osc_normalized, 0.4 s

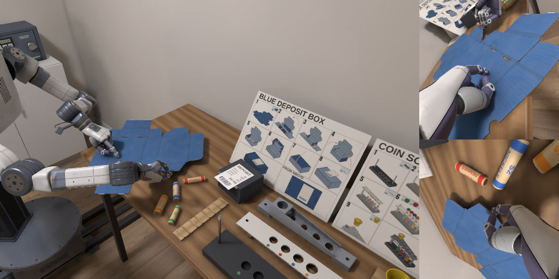R 748 -127 850, 15 99 0, 32 -5 -95, 0, tips 33 78 94, 29 110 121, 5 40 64, -10 38 59, -22 37 54. L 494 -17 779, 15 -4 -99, -96 23 -15, 0, tips 33 -78 94, 29 -113 120, 5 -40 64, -10 -38 59, -22 -38 55. Base. Camera 962 -979 1553, -3 81 -58, 100 4 0

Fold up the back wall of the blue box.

[-0.119, 0.045, 0.080, 0.071, -0.040, 0.034, 1.00, 0.000, 0.000, 0.000, 0.000, 0.000, 0.000, 0.000, 0.000, 0.000, 0.000, 0.000, 0.000, 0.000, 0.000, 0.000, 0.000, 0.000, 0.000, 0.000, 0.000, 0.000, 1.00, 0.000, 0.000, 0.000, 0.003, 0.017, 0.003, 0.000, 0.000, 0.000, 0.000, 0.000, 0.000, 0.000, 0.000, 0.000, 0.000, 0.000, 0.000]
